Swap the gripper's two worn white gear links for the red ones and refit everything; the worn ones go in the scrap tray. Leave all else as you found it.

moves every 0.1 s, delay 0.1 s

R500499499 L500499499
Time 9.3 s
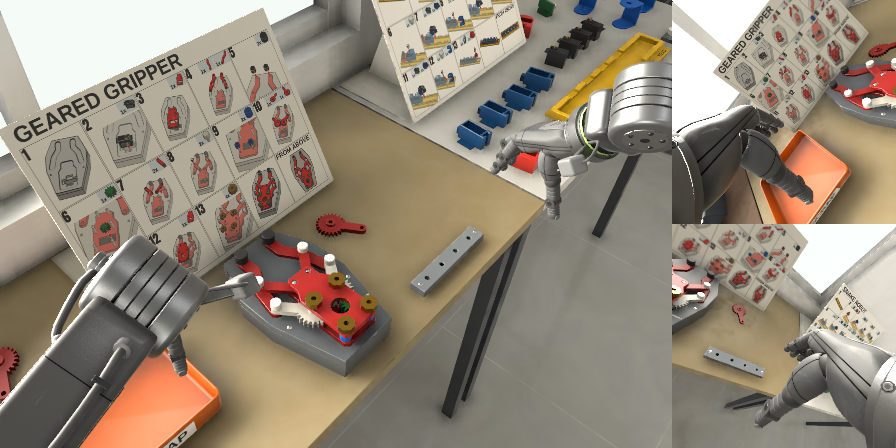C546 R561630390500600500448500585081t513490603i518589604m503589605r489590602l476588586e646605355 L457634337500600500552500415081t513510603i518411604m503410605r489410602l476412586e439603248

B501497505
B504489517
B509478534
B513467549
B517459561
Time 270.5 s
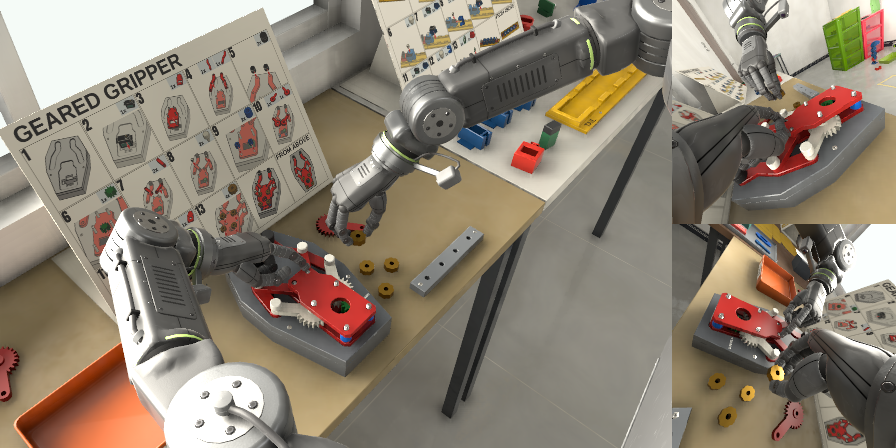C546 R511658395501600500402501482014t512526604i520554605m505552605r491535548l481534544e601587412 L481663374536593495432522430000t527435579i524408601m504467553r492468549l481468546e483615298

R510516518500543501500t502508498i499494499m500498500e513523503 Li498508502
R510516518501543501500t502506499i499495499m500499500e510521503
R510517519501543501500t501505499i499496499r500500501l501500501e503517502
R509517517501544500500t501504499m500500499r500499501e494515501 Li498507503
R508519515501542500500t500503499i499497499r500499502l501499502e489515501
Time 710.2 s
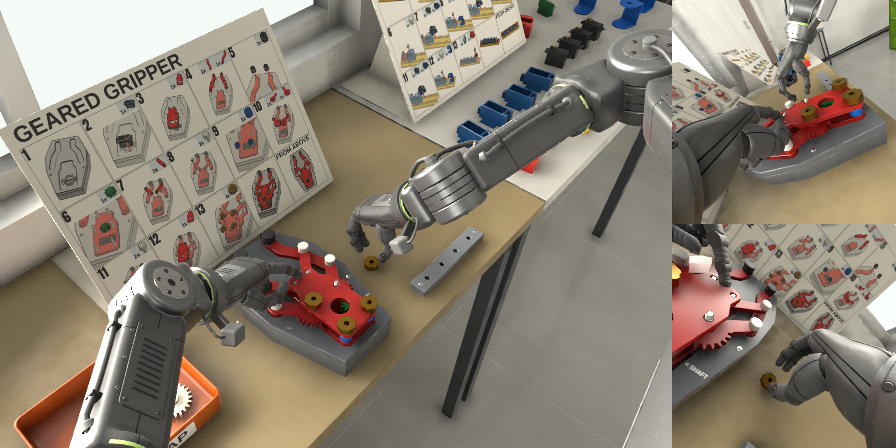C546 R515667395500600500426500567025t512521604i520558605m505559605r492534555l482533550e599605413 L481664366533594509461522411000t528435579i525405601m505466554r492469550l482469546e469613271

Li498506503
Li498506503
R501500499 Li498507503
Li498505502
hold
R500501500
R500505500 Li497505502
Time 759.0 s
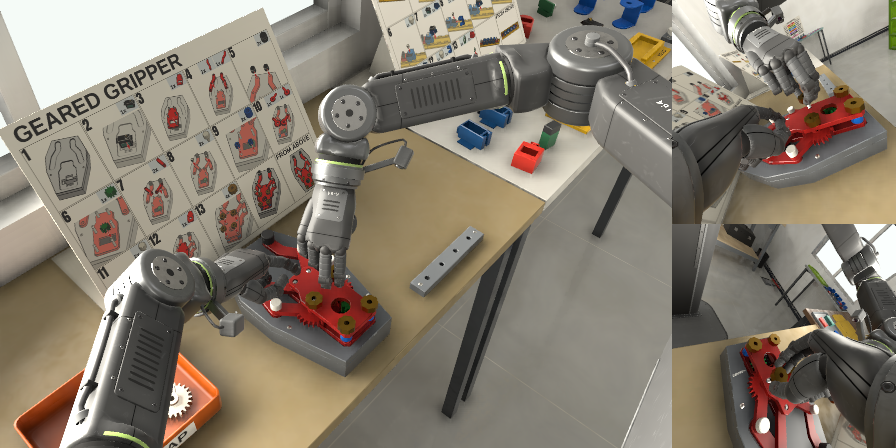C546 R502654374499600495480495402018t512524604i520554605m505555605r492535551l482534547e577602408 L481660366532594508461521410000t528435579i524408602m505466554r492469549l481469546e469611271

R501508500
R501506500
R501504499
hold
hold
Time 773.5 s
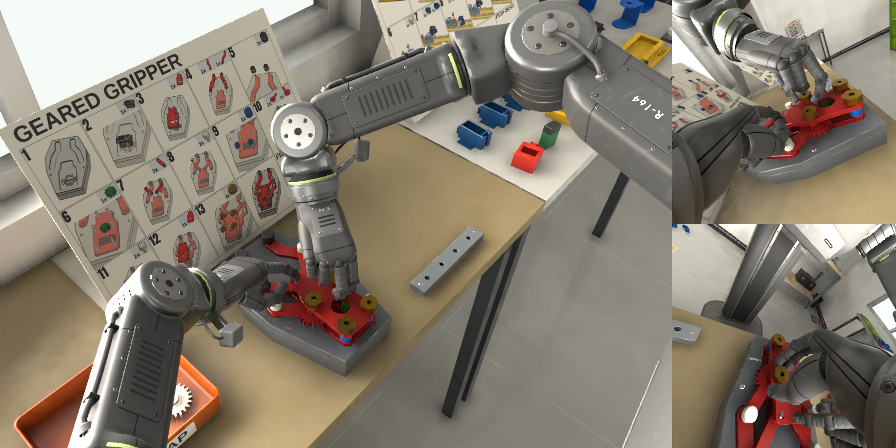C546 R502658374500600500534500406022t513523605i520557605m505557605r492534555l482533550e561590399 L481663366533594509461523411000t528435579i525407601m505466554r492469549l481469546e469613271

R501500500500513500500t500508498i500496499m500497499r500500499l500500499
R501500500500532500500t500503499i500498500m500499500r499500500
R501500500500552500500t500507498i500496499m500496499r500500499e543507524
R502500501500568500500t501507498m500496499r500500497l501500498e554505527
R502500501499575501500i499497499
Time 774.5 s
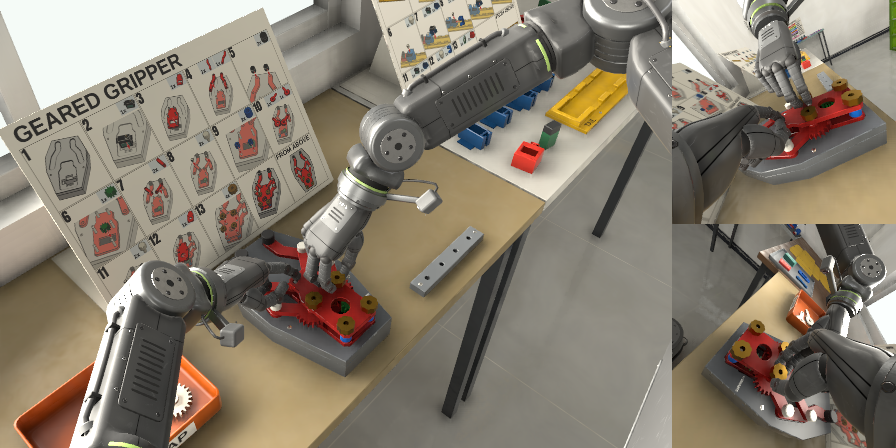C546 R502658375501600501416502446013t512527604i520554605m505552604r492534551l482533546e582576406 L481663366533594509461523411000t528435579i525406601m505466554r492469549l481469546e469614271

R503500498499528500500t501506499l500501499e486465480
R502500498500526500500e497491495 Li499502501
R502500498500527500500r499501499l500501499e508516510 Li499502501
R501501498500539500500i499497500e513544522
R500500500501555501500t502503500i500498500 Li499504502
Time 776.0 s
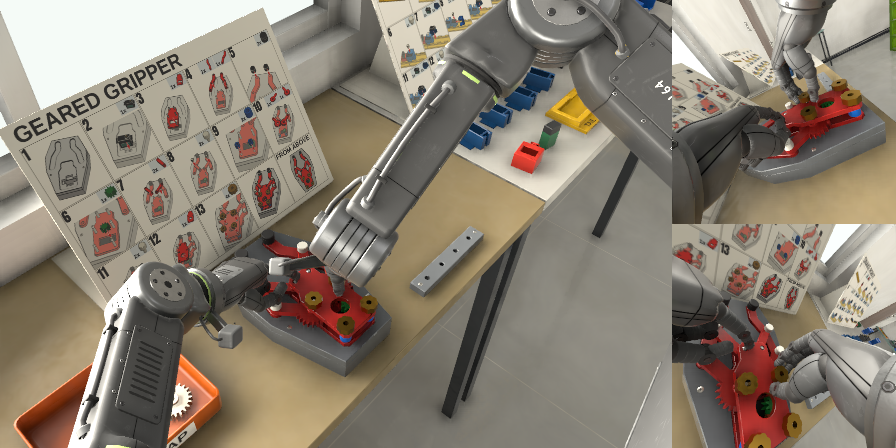C546 R502658374500600500505500600018t511523605i520554606m505554605r492534553l481533548e552567382 L481663366533594510461523411000t528435579i525407601m505466554r492469550l481469546e469614271

Rt502508499i499496499m500496499l501500500
Rt501509498i499496499m500496499r500500498l501501498
Rt500509498
Rt500506498i499498499
R502502501500499499500t499504499i499499499m501498499r499500500l501499500
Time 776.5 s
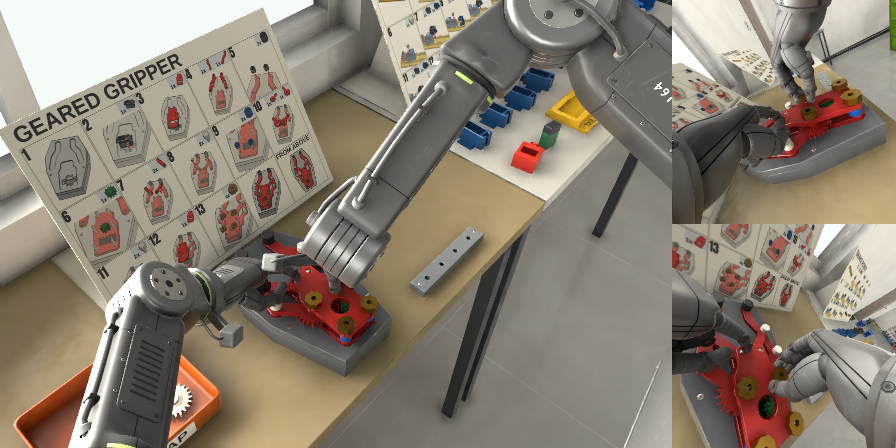C546 R502657374500600500505500600017t514525605i521553606m504554605r492534552l482534546e552567382 L481663365533594509461523411000t528435579i525406601m505466554r492469550l481469546e469614271

R502503501500497499500t499499500i499503500m501502500r500500502l501499502
R502502501500493499500t499496500i499505500m501504500r500500504l500499503
R502501501500486500500l501500503
R501499501500468500500e515491510
R501498501499448500500e530494525
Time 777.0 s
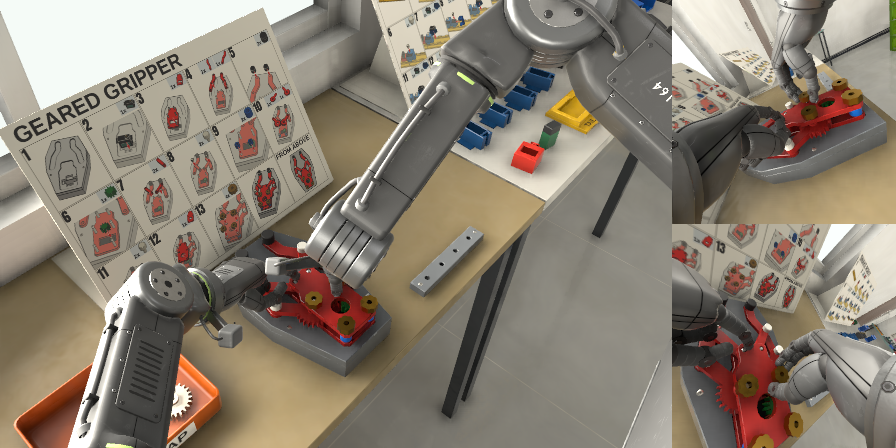C546 R502658374500600500491500600025t513521604i520558605m505558605r492534555l482533550e554566383 L480663366533594509461523411000t528435579i525407601m505466554r492469549l481469546e469614271

R502498500499432500500t500499500e548513548
R502498499499425500500e565538566
R502498500499423501500e572549565
R502498502500423502500e570545551
R502499503500427502500e558535534
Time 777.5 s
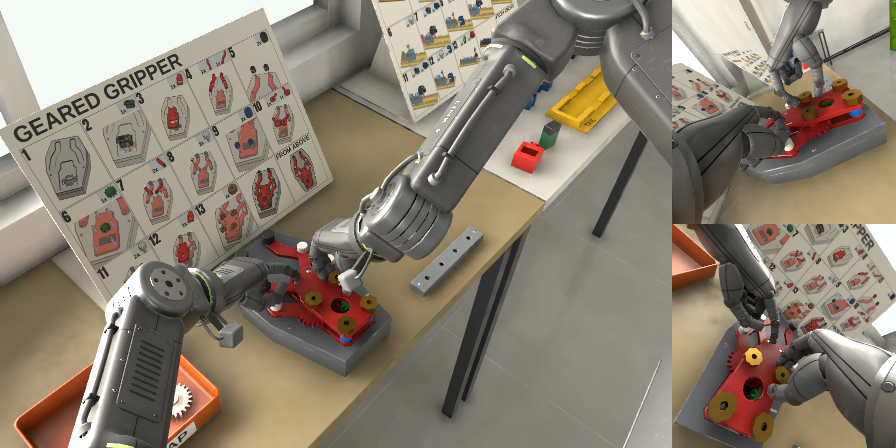C546 R502657374503600499417503556026t513520604i520558605m505558605r492534555l482533550e576577404 L481663366533594509461523411000t528435579i525407601m505466554r492469549l481469546e469613271

R502499502500431502500
R501499501499437502500e523505508 Li499502501
R499498502499443503500e514514507
R497497502498448503500 Li499503502
R498498502498446502500
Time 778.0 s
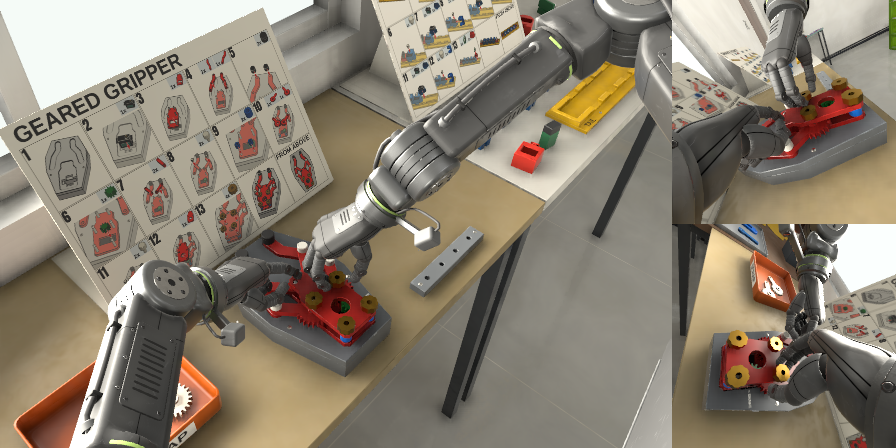C546 R503657374503600501405503469026t513520604i520558605m505559605r492534555l483533550e587583409 L481664366533594509461522411000t528435579i525405600m505466554r492469549l481469546e469613271

R499499500498438501500 Li499505502
R500500499498430501500 Li499502501
R500500498497424501500e458536490 Li499503501
R501500498497425501500
R501500497497432500500e446505478 Le501500502
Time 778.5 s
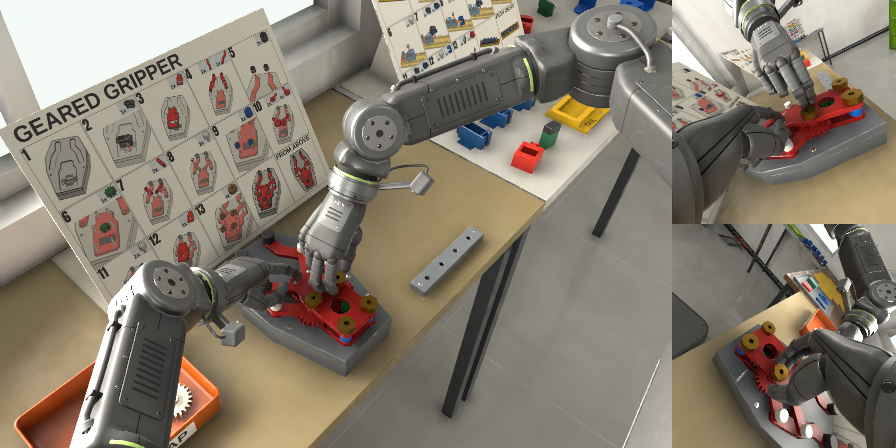C546 R502657375501600502465502406026t513520604i520559605m505558605r492534555l483533550e577599408 L481664366533594509461522411000t528435579i524406601m505466554r492469549l481469546e469613271

R501501496498438500500e444479471 Li499503501
R500500498500452500500e449463469 Li499505502
hold
R500498502501487500500
R501499502
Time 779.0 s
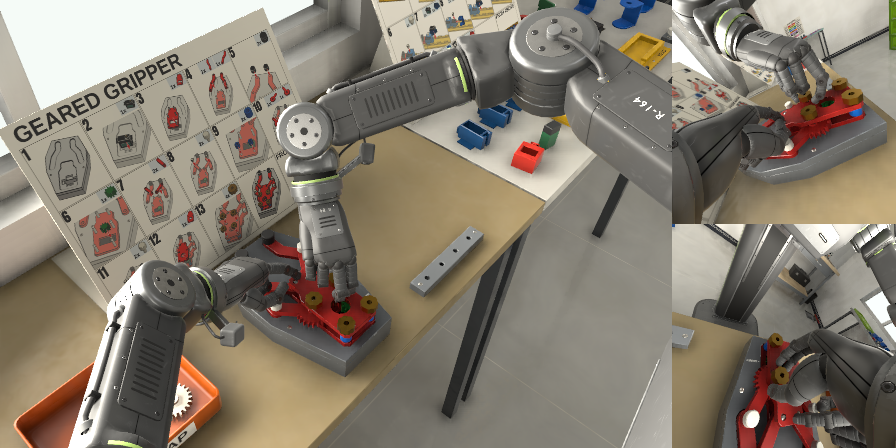C546 R502658374500600499533499406026t513520604i520558605m505558605r492534555l483533550e561590399 L481664366533594509461522411000t528435579i524405601m505466554r492469549l481469546e469613271

hold
Li500502501
Li500501500
Rt500502500i500499500m500498500
R501500500500501500500t500505500i500496500m500495500 Li500501500
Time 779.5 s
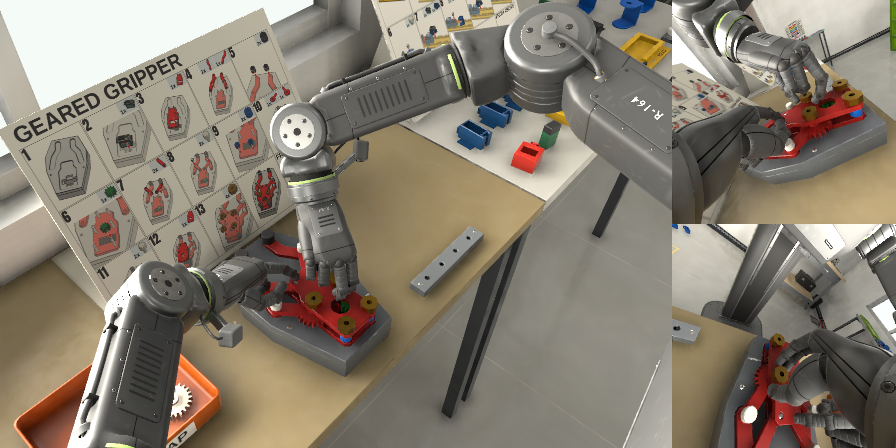C546 R502658374500600500535500406026t513520604i520558605m505558605r492534556l482533550e561590399 L481663366533594510461523411000t528435579i525407601m505466554r492469550l481469546e469613271

R501500500500503500500i500496500
R501499500500506500500t500501500i500499500m500499500e502498501
R501499500500511500500t500506499i500497500m500497499r500500499l500500499 Li499501501
R502500501501528500500t500501500i500499500m500499500r499500500l500499500
R502501501501548500500t500504499i500498499m500497499r500500499e540507523
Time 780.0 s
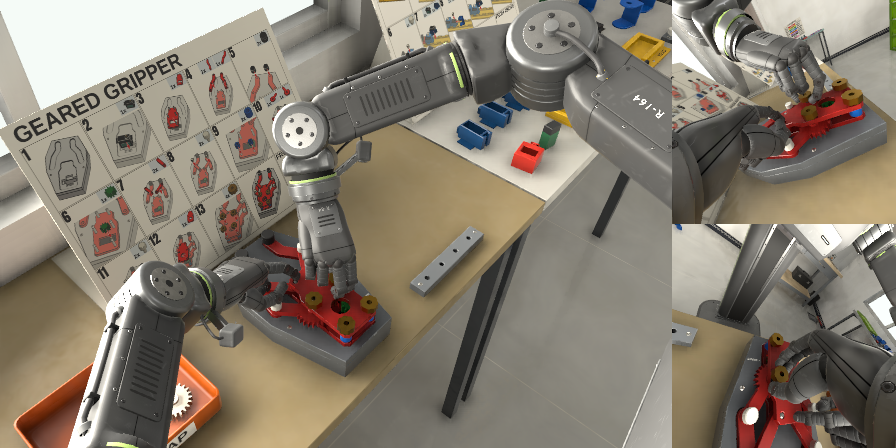C546 R502658374501600500523500403017t513524604i520554605m505554605r492534555l482533550e563589400 L481663366533594509461523411000t528435579i524407601m505466554r492469549l481469546e469613271

R502501501501565500500t501507498i499496499m500496499r500500498l500500498e555508528
R501500501500574501500l501500498
R501500501499575502500r500500497l501501498
R500500500499573502500l501501498
R501500499498563502500m500497499r500500498
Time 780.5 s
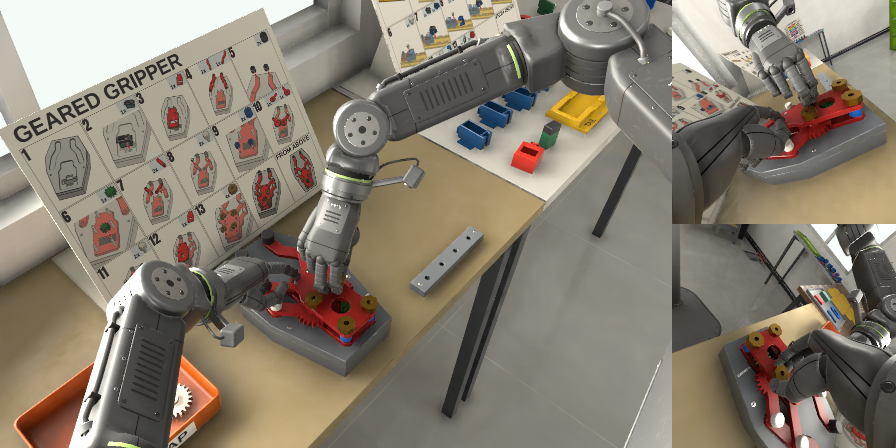C546 R502658375502600503434503425012t513528603i520553605m505552605r492534552l482533547e582585408 L481663366533594509461522411000t528435579i524406601m505466554r492469549l481469546e469613271

R501500498498549502500r500500498l500500498 Li500501501
R502499499498536502500r500500498l500500498e485447474
R503499499499529501500t501505499e486464479
R503499498499526500500m500499500r500501499l500501499e497488493 Li499503501
R502500497500526500500t501504499i500497499l500501499e507513509
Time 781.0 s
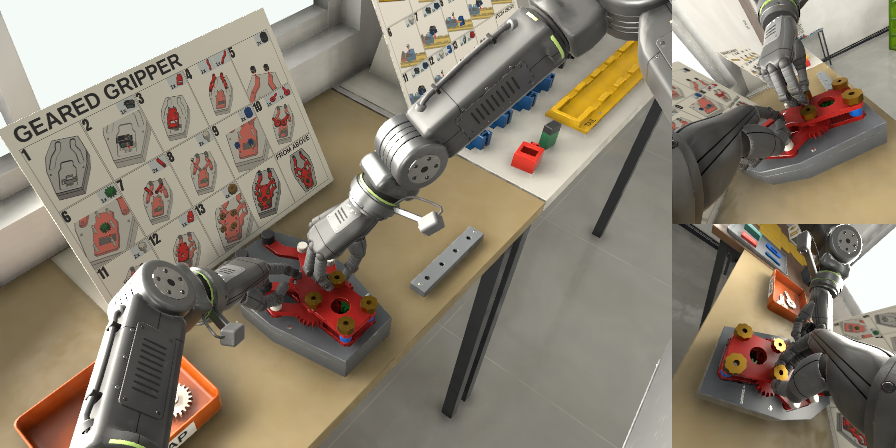C546 R503658375501600500405501468010t512528603i519552605m505551604r492534550l482534545e580567401 L481664366533594509461522411000t528435579i525404601m505466554r492469549l481469546e469613271

R501500497500536500500t502504499r499501499e513540521 Li499504502
R500500500501552500500m500497499e505549520 Li499504502
R500499502501567501500r500501499 Li499505502
R499499503502575502500e465523494 Li499504502
R499500501502578502500e446499477 Li499505502
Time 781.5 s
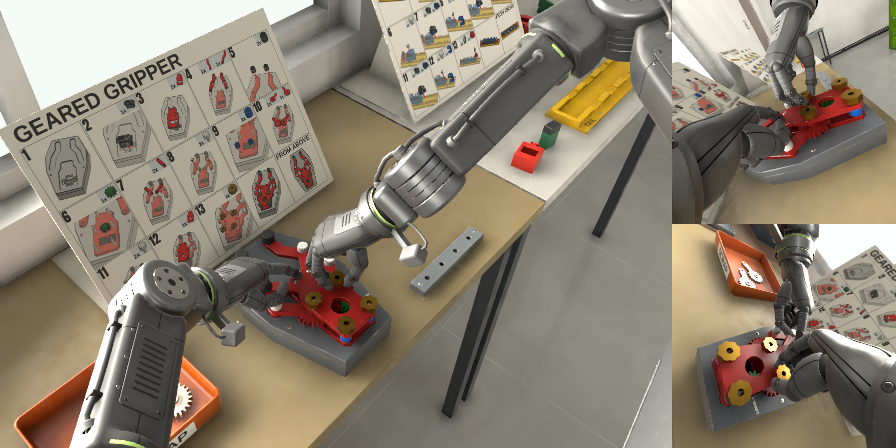C546 R503658374502600499405503530011t513529603i520552605m505552605r492535548l482535544e579581406 L481664366533594509461522411000t528435579i525406601m505466554r492469549l481469546e469613271

R499500500502578501500e433473456
R500500499502578500500i499498500e429457438
R500499500503578500500t501504499m501500500e434460432
R500499500503564500500t501505499m501498500e451473443 Li500502500
R499500500502541500500m501498499 Li500501500
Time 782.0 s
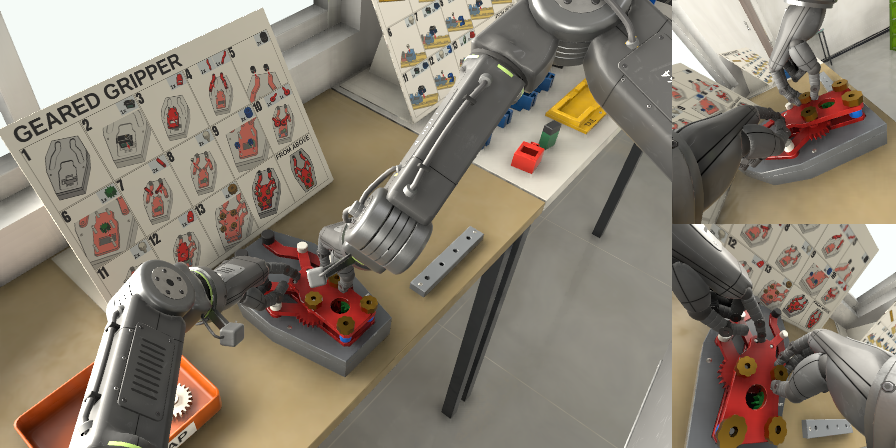C546 R503658374501600499481502598016t511525604i521555606m505552605r492536548l481534544e555568386 L481663366533594510461523411000t528435579i524408602m505466554r492469550l481469546e469613271

Rt503509498i499494498
Li499501501
hold
hold
Rt502505499
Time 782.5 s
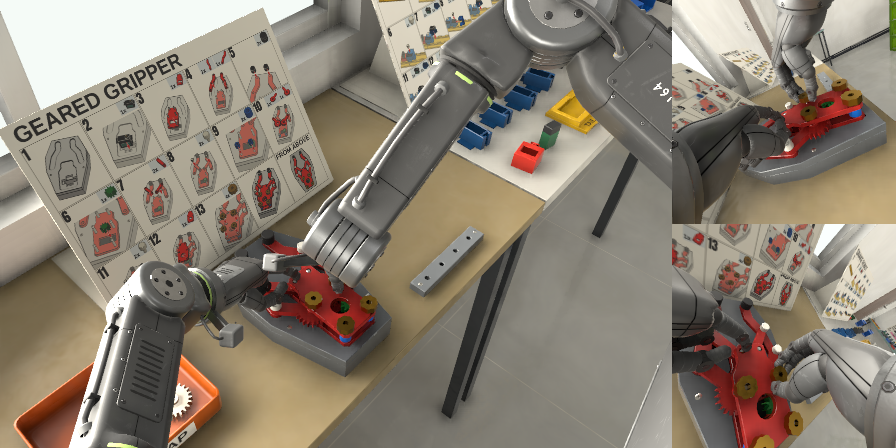C546 R502657374500600500506500600013t511527604i520552605m505552604r492536548l482534544e552567382 L481663366533594509461523411000t528435579i524406601m505466554r492469549l481469546e469614271

Rt502506499
R501503501500499500500t502505499i498497499m500499499r499499501l501500501
R500503501500497500500t502500500i499501500m500502500r499499504l501499503
R500502501500493500500t501496500i499504500m500505500r500499505l501499504
R501501501500488500500t501496500m500505501r500499505l501499504
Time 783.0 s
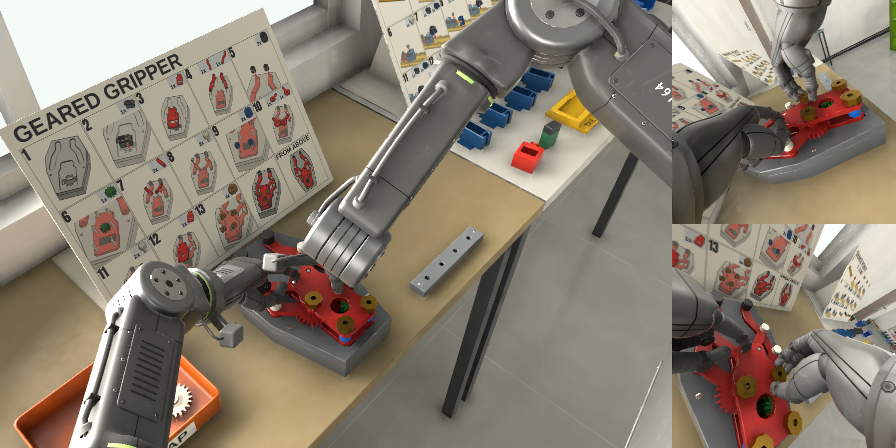C546 R502657374500600500504500600019t511523604i520556605m505554604r492534551l481534546e552567382 L481663366533594510461523411000t528435579i524406601m505466554r492469550l481469546e469614271

R501499501500470500500r500499504l501499503
R502498501500450500500r500500502
R502498500499433500500e544505541
R502498499499425500500e560529559
R502498499499423501500e571548565
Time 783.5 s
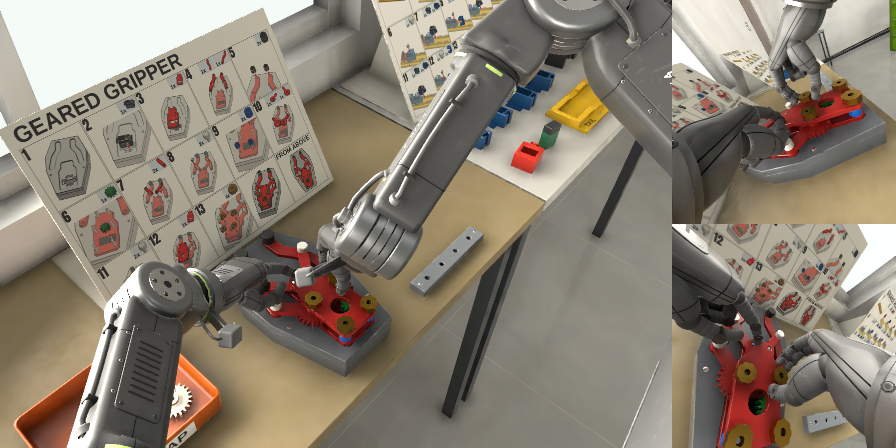C546 R502657374501600500450501587025t512520604i520558605m505558605r492534555l482532550e564568393 L481663365533594510461523411000t528435579i524406601m505466554r492469550l481469546e469613271

R502499501500423502500e572550556
R502499503500426502500e562540539
R502499503500429502500e543521521
R501498502499435502500e525506509
R499497501499442503500e514514507 Li499504502
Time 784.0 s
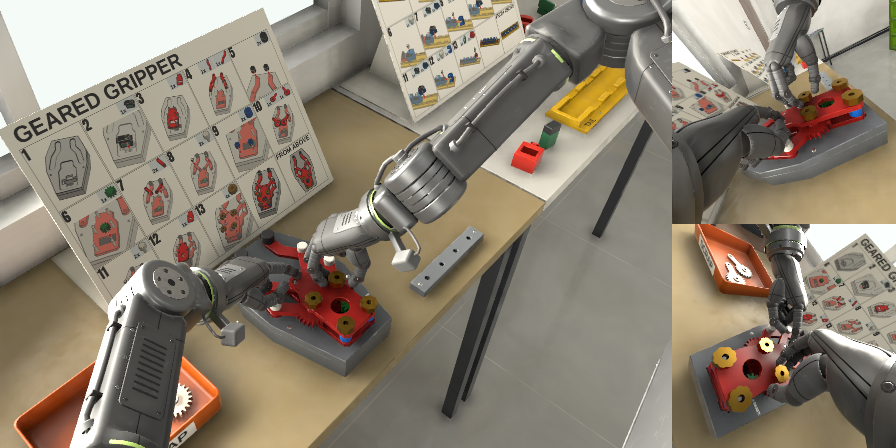C546 R503658374503600501400503501025t512520604i520558605m505558605r492534555l482532550e585581408 L481664366533594509461522411000t528435579i525405601m505466554r492469549l481469546e469614271

R497497501499447503500
R498498501499446502500
R500499501498439501500
R500500500498432501500 Li500505502
R500500499497426501500e461535491 Li500503501
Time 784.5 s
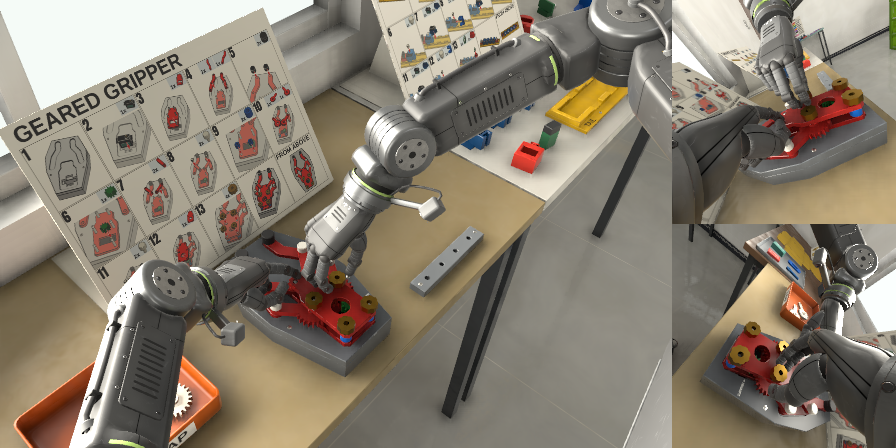C546 R503657375502600502429503430026t512520604i520559605m505559605r492534555l482532550e584594410 L481663366533594509461522411000t528435579i524406602m505466554r492469549l481469546e469613271

R500500498497426501500 Li500503501
R500500497498431500500e446507479 Le501501502
R501501497498438500500e443483472 Li499502501
R501500498500451499500e448465469 Li499504501
R500499500501469500500e465468476
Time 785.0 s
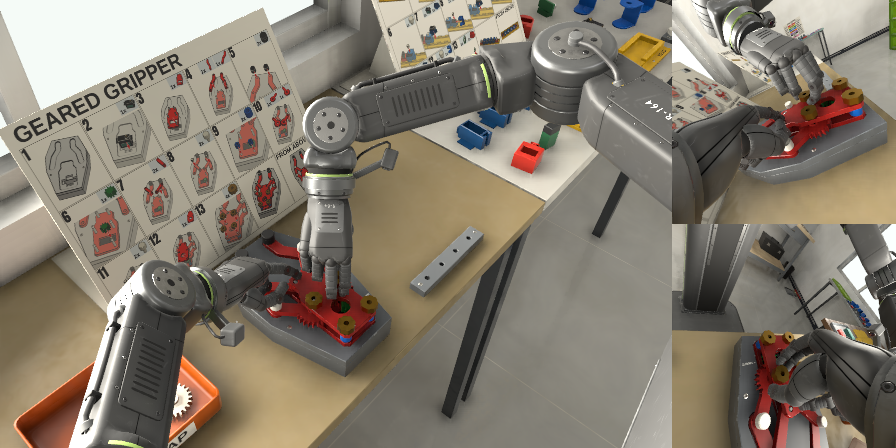C546 R503658374500600499523499403025t512520604i520558605m505558605r492534555l482532550e565595402 L481664366533594509461522411000t528435579i525405601m505466554r492469549l481469546e469614271

R500499502501485500500
R501499502 Li499503501
hold
hold
hold
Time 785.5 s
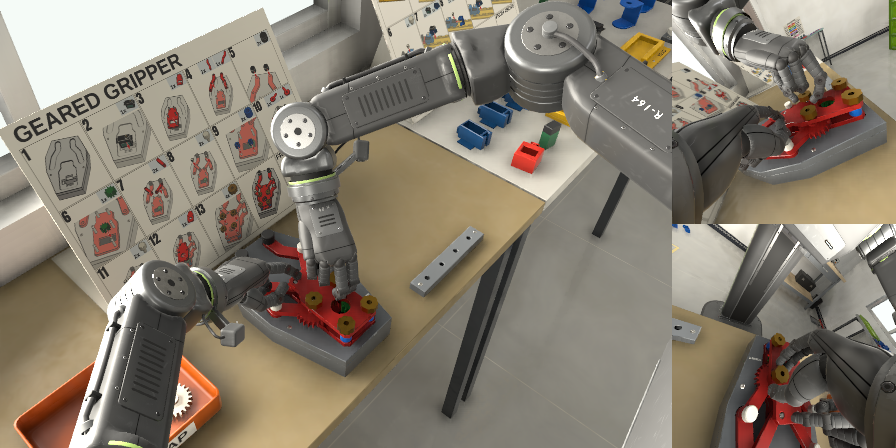C546 R502658374500600500535500406025t512520604i520558605m505558605r492534555l482532550e561590399 L481664366533594509461522411000t528435579i525405600m505466554r492469549l481469546e469614271

Ri500501500m500499500 Li499503502
R501500499501501500500t500504500i500496500m500495500 Li499505503
R501500499501503500500 Li499504502
R501500499500507500500 Li499504502
R501499500500514500500t500501500i500501500m500499499
R501500500500533500500t501505499i500498500m500497499r500500499l500501499 Li499505502
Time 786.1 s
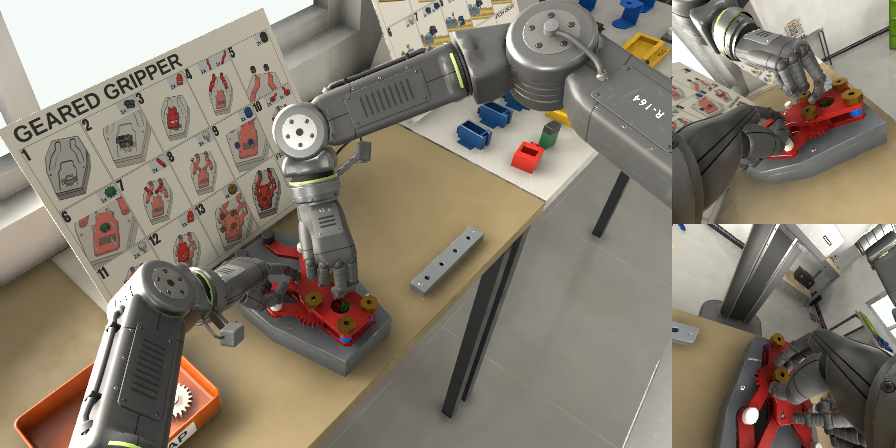C546 R502658374500600500529500404018t512524604i520555605m505554605r492534555l482532550e562590400 L481664366533594509461522411000t528435579i525405601m505466554r492469549l481469546e469613271

R501500501500552500500t501506499m500496499r500500497l501500498e543507524
R501499501500568500500i500497499e554506527 Li499506502
R501499501500574501500t500505499i499497499l501500498 Li499503501
R502500501499574501500r500500497l501500498 Li500501500
R502500500499571502500t500501500i499499500m501500500r500500503l500500502
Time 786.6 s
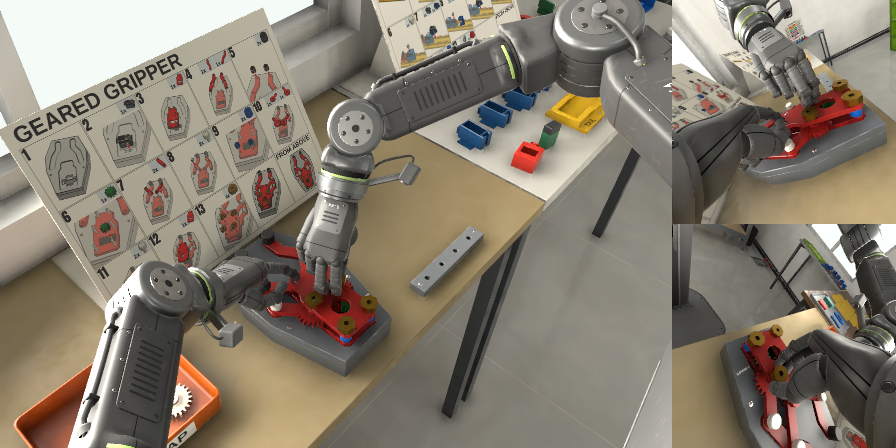C546 R502658374501600503447503415017t512525604i520556605m505553605r492534552l482533547e580588408 L481663366533594510461523411000t528435579i524407602m505466554r492469550l481469546e469614271

R501500499498560502500t501505499i499497499m500497499r499500502l500500502
R501499498498546502500t501507498i499496499r499501499l500501499e492442478
R502499499498535501500r500500497l501500498e484450475
R503499498499529500500l501501498e488467481
R503500498499526500500r500500498l501501498e498493496 Li499501501
